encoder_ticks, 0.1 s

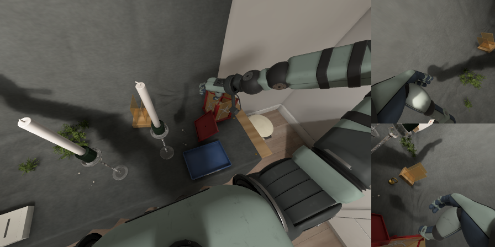R joints 165 48 -5 132 0 7 -83, 464 -252 243, 33 -6 -94, 70 69 20, 42, tips 12 12 104, 20 66 105, 5 67 105, -8 34 55. L joints 167 40 -39 42 -64 -76 0, 418 553 520, 0 0 -100, -98 19 0, 81, tips 13 10 103, 18 -89 104, 3 -90 105, -11 -90 102. Torso joints 769. Base. Head -20 59. Camera 117 -22 686, 48 -18 -86, -34 -94 0
3926,2592,1991,3545,2050,2129,1104,42,12,12,104,20,66,105,5,67,105,-8,34,55,3946,2504,1608,2526,1324,1186,2050,81,13,10,103,18,-89,104,3,-90,105,-11,-90,102,769,0,0,2048,1821,2719

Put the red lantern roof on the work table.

3926,2705,1878,3483,1936,1924,864,42,13,12,104,19,66,105,5,67,105,-8,34,55,3944,2504,1605,2526,1322,1190,2049,81,13,10,103,18,-89,104,3,-89,105,-11,-90,102,770,0,0,2048,1822,2719
